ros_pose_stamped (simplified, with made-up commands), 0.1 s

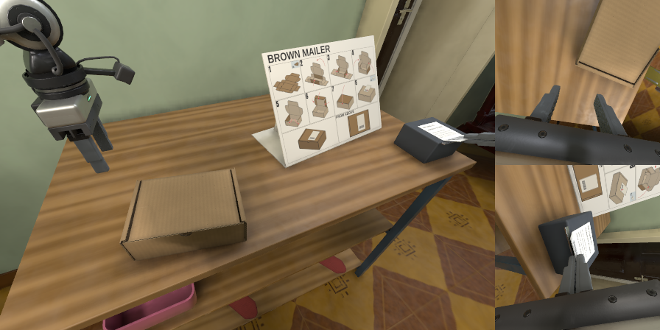R 576 -579 95, 82 29 -50, 47 17 87, 0. L 431 268 161, 0 0 -100, -94 -34 0, 56. Base. Head 0 42. Camera 124 0 412, 74 0 -67, 0 -100 0
right_pose: {position: {x: 0.5761, y: -0.5792, z: 0.0952}, orientation: {x: 0.497, y: 0.707, z: 0.410, w: 0.291}}
right_gripper: {position: 0.0002}
left_pose: {position: {x: 0.4306, y: 0.2683, z: 0.1611}, orientation: {x: 0.818, y: -0.575, z: -0.002, w: 0.001}}
left_gripper: {position: 0.0558}
base: {forward: 0.0000, left: 0.0000, turn_left: 0.000}
head: {pan: -0.002, tilt: 0.734}

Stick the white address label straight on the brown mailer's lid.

right_pose: {position: {x: 0.5792, y: -0.5782, z: 0.1153}, orientation: {x: 0.501, y: 0.710, z: 0.405, w: 0.285}}
right_gripper: {position: 0.0003}
left_pose: {position: {x: 0.4305, y: 0.2682, z: 0.1615}, orientation: {x: 0.818, y: -0.575, z: -0.002, w: 0.001}}
base: {forward: 0.0000, left: -0.0001, turn_left: -0.001}
